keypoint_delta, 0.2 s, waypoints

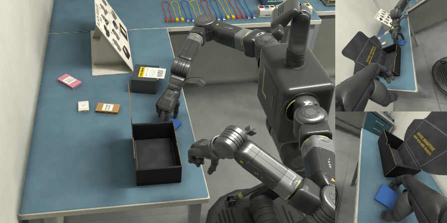R 27 1160 1326, 0 100 1, -51 1 -86, 68, tips 15 5 124, 23 88 126, 6 88 126, -10 40 66, -21 39 59. L 131 1008 938, 1 100 0, 60 -1 -80, 30, tips 15 -24 124, 24 -70 125, 6 -69 125, -10 -40 66, -22 -40 59. Base. Camera 1175, 1 64 77, 100 -1 0

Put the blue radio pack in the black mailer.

R500501500492499486509499516t500510500i500492500m500492500r500500500l500500500 L500500500503500496497500503t500500500m500500500r500500501l500500500 B500500500
